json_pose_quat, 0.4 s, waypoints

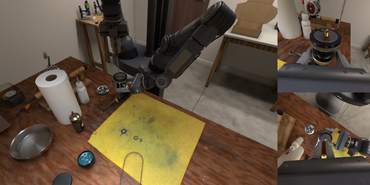R 392 69 254, 0 1 -100, -59 81 0, 11. L 413 99 73, 30 -89 -34, -95 -32 0, 69. Base. Camera 863 514 594, -60 -41 -69, -56 83 0
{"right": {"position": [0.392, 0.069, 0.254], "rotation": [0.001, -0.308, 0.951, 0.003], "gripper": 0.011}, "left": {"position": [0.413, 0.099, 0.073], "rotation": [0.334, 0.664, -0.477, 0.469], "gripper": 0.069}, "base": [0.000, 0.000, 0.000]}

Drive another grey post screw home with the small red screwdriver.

{"right": {"position": [0.402, 0.063, 0.259], "rotation": [-0.001, -0.653, 0.757, 0.003], "gripper": 0.000}, "left": {"position": [0.412, 0.099, 0.073], "rotation": [0.334, 0.664, -0.477, 0.470], "gripper": 0.059}}
